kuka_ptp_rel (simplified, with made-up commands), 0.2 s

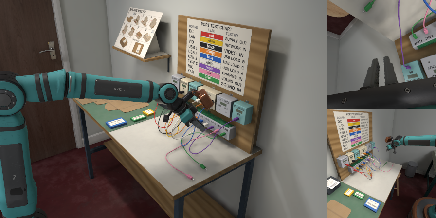R joints 19 1 103 -21 35 30, 748 -290 203, 56 -41 -72, 60 80 1, 12. Base. Camera -30 -951 781, 58 68 -44, 76 -65 -1

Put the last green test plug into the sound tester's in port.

PTP_REL {A1 -2.05, A2 -0.08, A3 2.42, A4 -9.90, A5 2.60, A6 15.74}
